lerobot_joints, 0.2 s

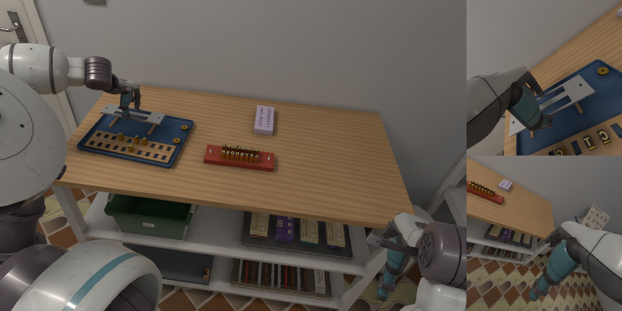R joints 14 64 63 123 80 -100 10, 469 -595 238, 0 0 -100, 100 0 0, 119, tips 21 -13 152, 30 130 154, 6 130 155. L joints 141 62 -113 112 58 -64 73, 779 324 75, 0 -1 -100, -97 -23 0, 34, tips 21 -21 153, 21 -95 155, 9 -55 80. Torso joints 309. Base. Camera 19 -418 831, 67 27 -69, 43 -90 6
{"right_j1.pos": 14.2, "right_j2.pos": 64.4, "right_j3.pos": 63.1, "right_j4.pos": 123.1, "right_j5.pos": 80.2, "right_j6.pos": -99.7, "right_j7.pos": 9.9, "right_grip.pos": 100, "right_thumb_x.pos": 21.3, "right_thumb_y.pos": -13.5, "right_thumb_z.pos": 151.9, "right_index_x.pos": 29.9, "right_index_y.pos": 129.6, "right_index_z.pos": 153.6, "right_middle_x.pos": 5.7, "right_middle_y.pos": 130.3, "right_middle_z.pos": 154.5, "left_j1.pos": 141.3, "left_j2.pos": 61.7, "left_j3.pos": -112.9, "left_j4.pos": 111.5, "left_j5.pos": 58.4, "left_j6.pos": -64.2, "left_j7.pos": 73.1, "left_grip.pos": 28, "left_thumb_x.pos": 21.2, "left_thumb_y.pos": -21.2, "left_thumb_z.pos": 153.3, "left_index_x.pos": 21.3, "left_index_y.pos": -95.3, "left_index_z.pos": 154.6, "left_middle_x.pos": 8.9, "left_middle_y.pos": -55.1, "left_middle_z.pos": 79.6, "t1.pos": 309.2, "forward.pos": 0.0, "left.pos": 0.0, "turn_left.pos": 0.0}

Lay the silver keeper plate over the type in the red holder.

{"right_j1.pos": 14.4, "right_j2.pos": 64.6, "right_j3.pos": 63.3, "right_j4.pos": 122.9, "right_j5.pos": 80.5, "right_j6.pos": -99.8, "right_j7.pos": 9.9, "right_grip.pos": 100, "right_thumb_x.pos": 21.3, "right_thumb_y.pos": -13.4, "right_thumb_z.pos": 152.0, "right_index_x.pos": 30.0, "right_index_y.pos": 129.5, "right_index_z.pos": 153.6, "right_middle_x.pos": 5.7, "right_middle_y.pos": 130.2, "right_middle_z.pos": 154.5, "left_j1.pos": 142.4, "left_j2.pos": 57.7, "left_j3.pos": -112.2, "left_j4.pos": 111.8, "left_j5.pos": 60.0, "left_j6.pos": -67.3, "left_j7.pos": 76.5, "left_grip.pos": 15, "left_thumb_x.pos": 22.4, "left_thumb_y.pos": -44.9, "left_thumb_z.pos": 149.0, "left_index_x.pos": 24.5, "left_index_y.pos": -71.5, "left_index_z.pos": 150.4, "left_middle_x.pos": 8.9, "left_middle_y.pos": -55.1, "left_middle_z.pos": 79.4, "t1.pos": 306.1, "forward.pos": 0.0, "left.pos": -0.1, "turn_left.pos": 0.0}
